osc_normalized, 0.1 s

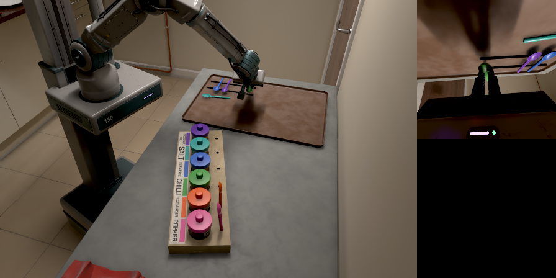R 497 373 57, -25 62 -74, -93 -37 0, 6. Base. Camera 1032 -592 679, -47 61 -63, 80 60 -1

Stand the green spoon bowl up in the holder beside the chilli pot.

[0.066, -0.150, 0.047, -0.093, -0.054, 0.135, 0.99, 0.000, 0.000, 0.000]
